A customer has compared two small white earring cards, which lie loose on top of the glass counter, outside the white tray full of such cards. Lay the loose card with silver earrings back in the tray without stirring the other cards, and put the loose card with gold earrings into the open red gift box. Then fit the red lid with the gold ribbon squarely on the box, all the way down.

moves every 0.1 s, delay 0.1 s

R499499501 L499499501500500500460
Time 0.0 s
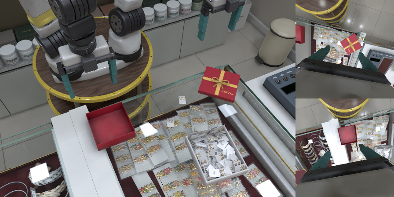C553 R463648366500600500590500543110e407586434 L558649427500600500590500543110e497585490

R495500500 L496503498500501500460
R489500498 L492509492500503500460
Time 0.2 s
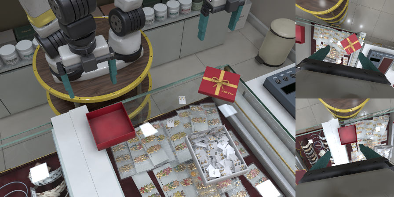C553 R463648365500600500590500543110e407585434 L558650426500600500591500542110e497585490

R480499495 L486517484500505500500
R471499492 L481525477500506500460
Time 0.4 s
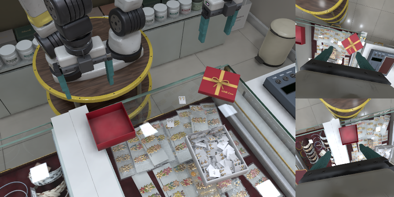C553 R460648365500600500590500543110e407585434 L556652424500600500592500540078e497585490

R463499490 L477531472500507500472
R458500488 L475534470499508500500
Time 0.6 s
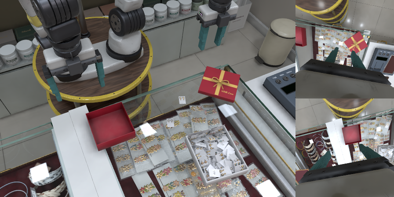C553 R453648363500600500590500543110e405585435 L552659418500600501594500535042e498585489

R456500488 L475535470499508500500
R456499488 L475536471500508500500
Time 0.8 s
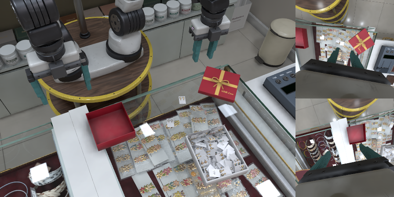C553 R444649360500600500590500543110e402585437 L546667411500600500596500529042e499585486

R457499488 L476536471499508500500
R457499488 L477537471499507500500
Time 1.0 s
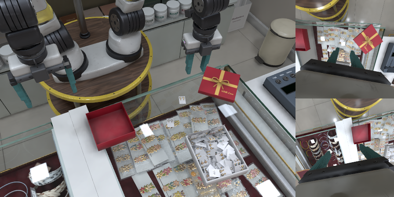C553 R434648357500600500590500543110e400585438 L541675405500600501597500523042e501586482

R459499489 L477537472499508500500
R462500490 L477538472499508500500
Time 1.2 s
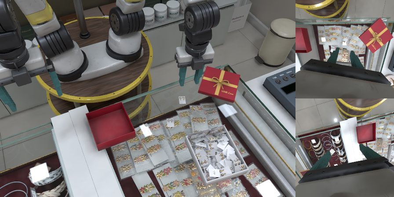C553 R423648353500600500590500543110e398585438 L535686396500600500599500516042e504588474

R469500492 L478539474500508500500
R479499494 L479540475500508500500
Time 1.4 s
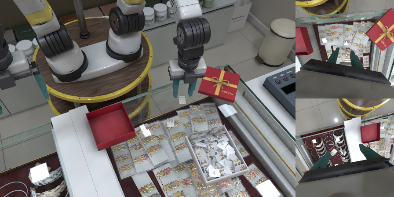C553 R415648351500600500590500543110e397585438 L530695390500600501600500510042e507590467

R489499497 L482541478499506500500
R495499500 L485540482499505500500
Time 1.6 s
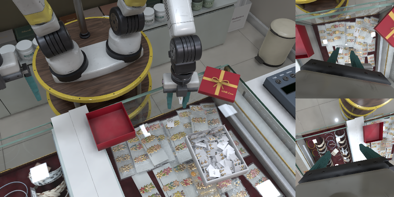C553 R413648350500600500590500543110e397585437 L525704385500600501600500505042e509592460

R499499502 L490532488
L495523494499501500500
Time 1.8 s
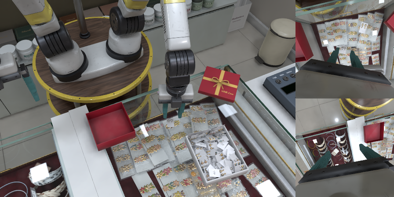C553 R412648350500600500590500543110e397585437 L523712382500600501600500502042e510595454

L498512498
L499504501
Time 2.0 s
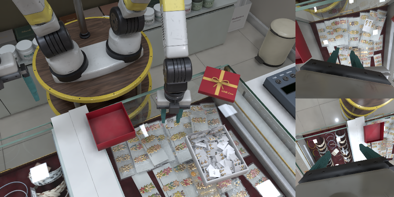C553 R413648350500600500590500543110e397585437 L522715381500600501600500502042e511596453

hold
hold
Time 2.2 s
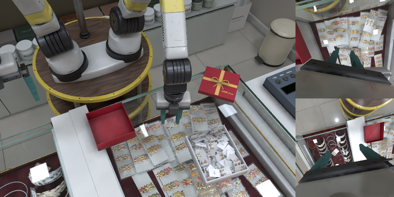C553 R413648350500600500590500543110e397585437 L522715381500600500600500502042e511596452

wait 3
R500499502
L500498502
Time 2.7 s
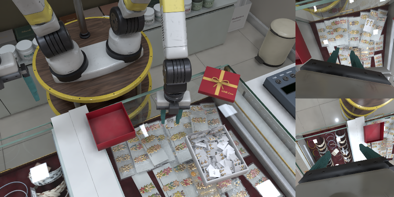C553 R413648350500600500590500543110e397585437 L522715381500600500600500502042e511596452

hold
L500499501
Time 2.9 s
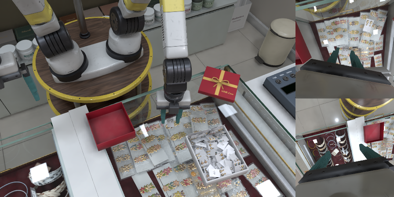C553 R413648350500600500590500543110e397585437 L522715381500600500600500502042e511596453

hold
L500500501
L501502501500498500500
L501504501500496500500
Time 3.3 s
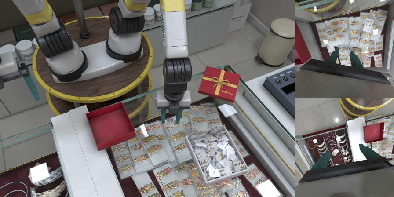C553 R413648350500600500590500543110e397585437 L523715381500600500600500502042e511596452

L500505501
L500504501
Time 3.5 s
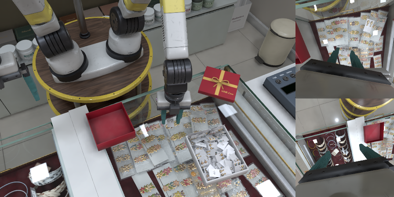C553 R413648350500600500590500543110e397585437 L523716381500600500600500506042e511596452

L500503501
L500503501
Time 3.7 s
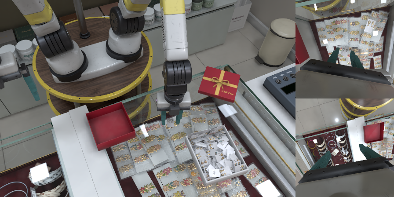C553 R413648350500600500590500543110e397585437 L523717381500600500600500506042e511597451

L500503501
L500503501
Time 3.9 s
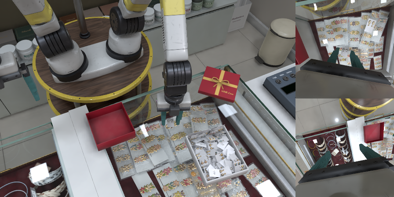C553 R413648350500600500590500543110e397585437 L523718381500600500600500506042e511597451

L500499501
hold
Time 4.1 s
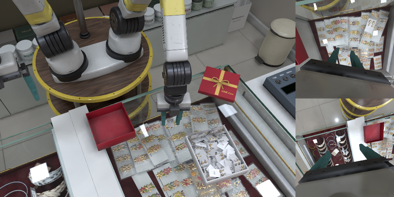C553 R413648351500600500590500543110e397585437 L523718381500600500600500506042e511597451

hold
hold
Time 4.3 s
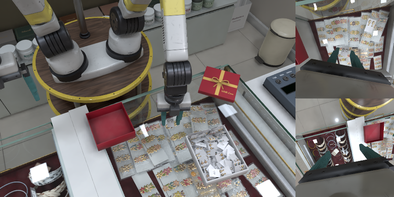C553 R413648350500600500590500543110e397585437 L523718381500600500600500506042e511597451

hold
hold
L500500501500500500483
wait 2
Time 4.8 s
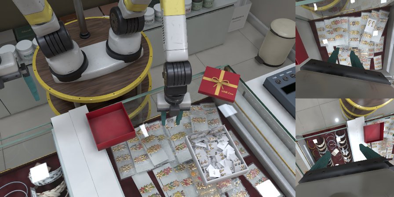C553 R413648350500600500590500543110e397585437 L523718381500600500600500506042e511597451

hold
hold
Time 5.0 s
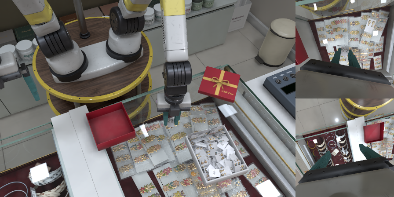C553 R413648350500600500590500543110e397585437 L523718381500600500600500506025e511597451

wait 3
L501492501500498500500
L503483499500496500500
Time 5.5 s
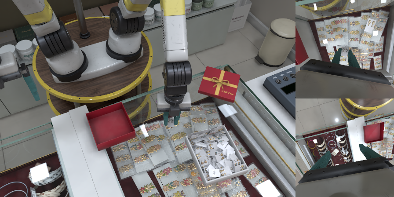C553 R413648350500600500590500543110e397585437 L523718381500600500600500506025e511597451

L511473494499494500500
L520468489500493500500
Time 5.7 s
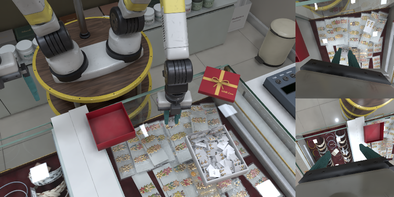C553 R413648350500600500590500543110e397585437 L524713381500600500600500510025e511595453

L529469483500492500500
L534474479500492500500
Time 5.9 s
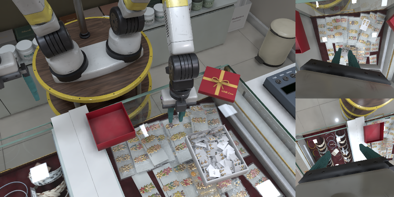C553 R413648351500600500590500543110e397585437 L528707378500600500599500514025e511595453

L538479478500492500500
L541484477500492500500
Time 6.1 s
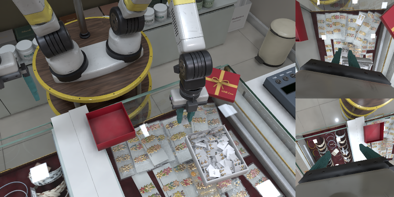C553 R413648350500600500590500543110e397585437 L535701373500600500598500520025e513597451

L542490476500491499500
L541496475500491499500
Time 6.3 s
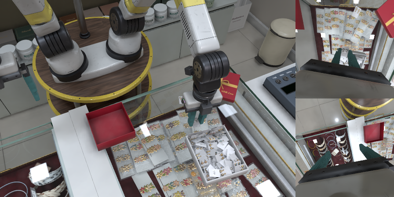C553 R413648350500600500590500543110e397585437 L544698368499600500596500526025e516601447

L541504476499492500500
L538513478499492500500
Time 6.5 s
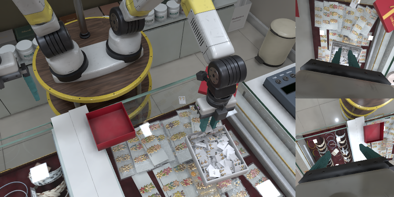C553 R413648350500600500590500543110e397585437 L556697361500600501594500534025e522610438

L526523485500494499500
L514529492500496499500
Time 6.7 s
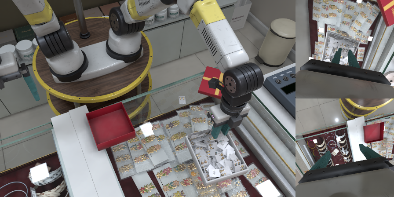C553 R413648350500600500590500543110e397585437 L562699357499600500592501539025e524613434

L506524498499497499500
L501515500499499499507
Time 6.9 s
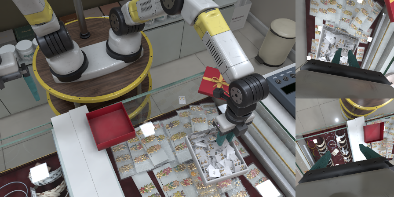C553 R413648350500600500590500543110e397585438 L566706355500600501591500542025e526618431

L499507501
hold
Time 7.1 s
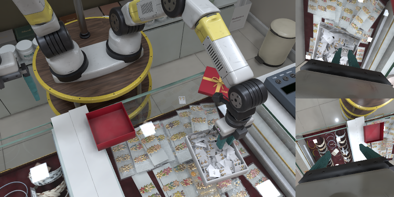C553 R413648351500600500590500543110e397585438 L566710355500600500590500543025e527619430

hold
hold
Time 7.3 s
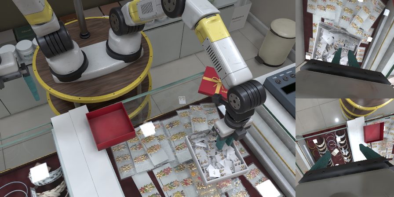C553 R413648351500600500590500543110e397585437 L566711355500600500590500543032e527619430

hold
hold
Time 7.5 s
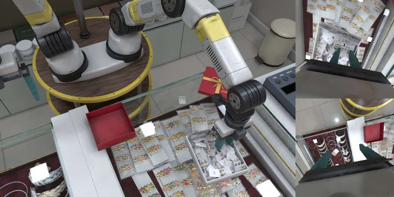C553 R413648351500600500590500543110e397585437 L566710355500600500590500543032e527619430

hold
L499490501500502500500
L499481502500504500509
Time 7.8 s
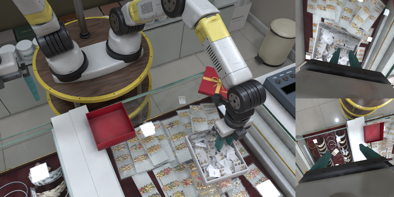C553 R413648350500600500590500543110e397585437 L566710355500600500591500543032e527619430

L495473509500506500500
L489472520500508501500
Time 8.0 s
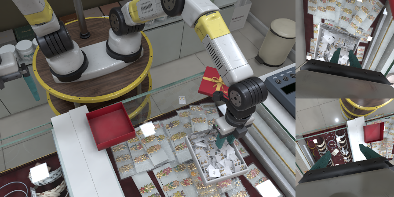C553 R413648350500600500590500543110e397585437 L566705355500600500592499539032e526616433

L482481532500509500500
L476496542500509500500
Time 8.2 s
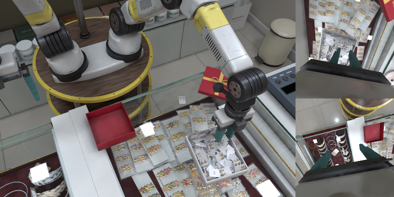C553 R413648350500600500590500543110e397585437 L563699360500600500595500533034e523609440

L473505545500509500500
L474509545500509500500
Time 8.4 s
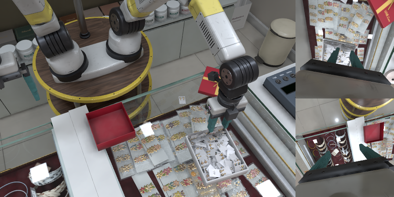C553 R413648351500600500590500543110e397585437 L559699368500600500596500528041e522605444

L475511545500509501500
L475513545501509501500
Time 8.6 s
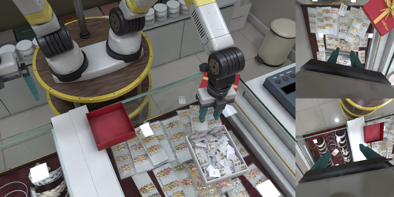C553 R413648351500600500590500543110e397585437 L553701377501600499598499521041e518599452

L475515544501509500500
L476517543500509500500
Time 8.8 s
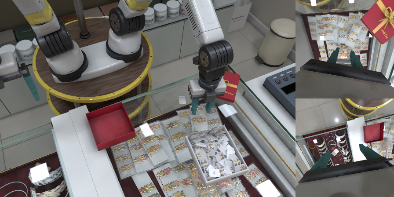C553 R413648351500600500590500543110e397585437 L548704387500600500599500514041e515595459

L477517541500507501500
L480517535501505501500
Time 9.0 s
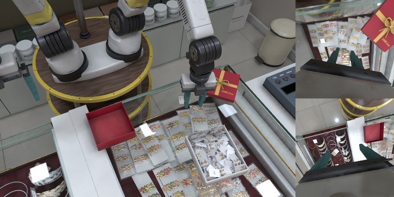C553 R413648351500600500590500543110e397585437 L542708397501600499600499507041e512592465

L486515525
L492511515500501500500
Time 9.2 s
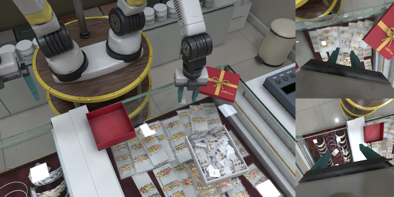C553 R413648351500600500590500543110e397585437 L537713406500600500600500502041e510590470

L496505507
hold
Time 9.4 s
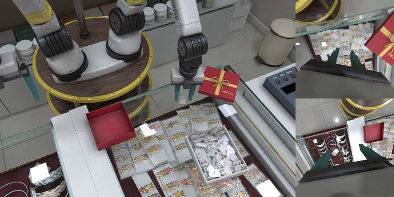C553 R413648350500600500590500543110e397585437 L536715408500600500600500502041e510590470

hold
hold
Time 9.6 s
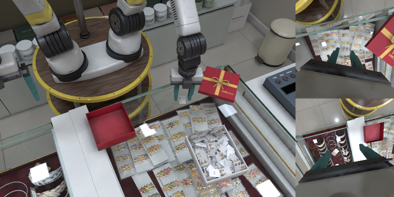C553 R413648350500600500590500543110e397585437 L536715408500600500600500502041e510590471

L500503501
L499506501
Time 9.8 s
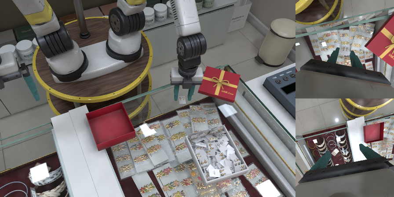C553 R413648350500600500590500543110e397585437 L536715408500600500600500502041e510590470

L499506501
L500504501
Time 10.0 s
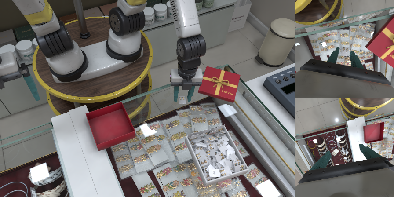C553 R413648350500600500590500543110e397585437 L536717408500600500600500502041e510590470

L500502501
hold
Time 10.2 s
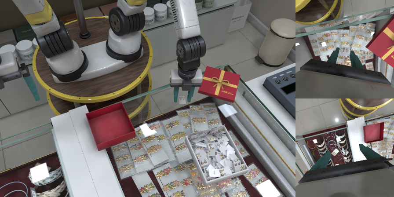C553 R413648350500600500590500543110e397585437 L536718408500600500600500502041e511590469

hold
L499500501501499500483
hold
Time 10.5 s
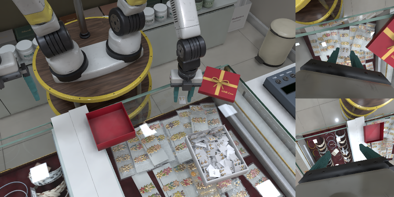C553 R413648351500600500590500543110e397585437 L536718408500600500600500502042e511591469

L500501501500500500500
hold
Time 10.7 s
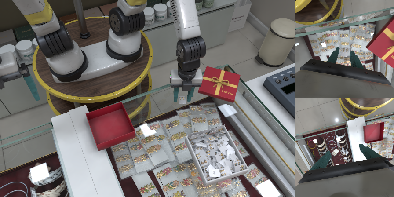C553 R413648350500600500590500543110e397585437 L536718408500600501600500502026e511591469

hold
hold
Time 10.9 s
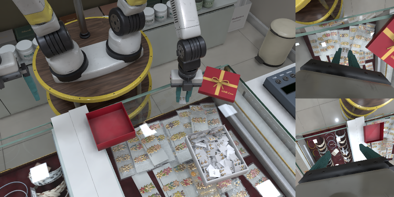C553 R413648350500600500590500543110e397585437 L536718408500600500600500502025e511591469

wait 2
L497493500500498500500
L493484498500497500500
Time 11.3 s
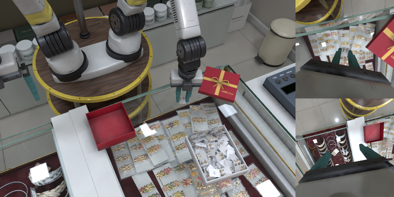C553 R413648350500600500590500543110e397585437 L535717408500600501600500504025e510590469

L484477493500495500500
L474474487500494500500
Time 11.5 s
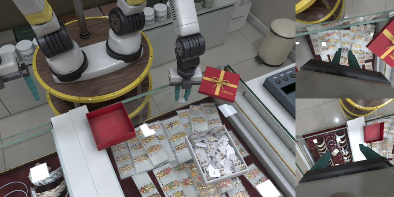C553 R413648351500600500590500543110e397585437 L532712407500600500600500507026e508589471

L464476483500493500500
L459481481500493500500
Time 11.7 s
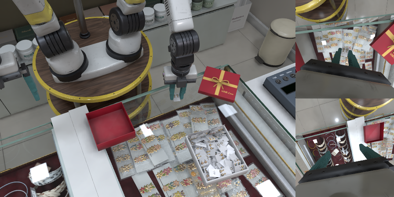C553 R413648351500600500590500543110e397585437 L525707403500600500599500512026e504588472

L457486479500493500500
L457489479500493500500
